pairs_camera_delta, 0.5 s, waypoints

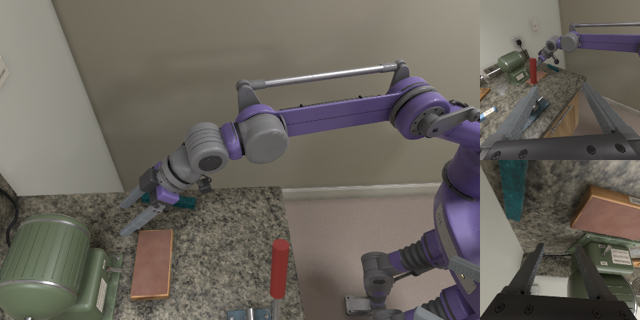R -230 115 704, -72 57 40, 23 73 -64, 56. L 234 150 395, -66 -27 70, 72 -47 50, 80. Camera 666, 2 -66 -75

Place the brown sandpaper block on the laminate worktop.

R: position x=-5 y=+25 z=+27 rotation rx=-0.1 ry=+0.0 rz=+0.1 | L: position x=+0 y=+0 z=+0
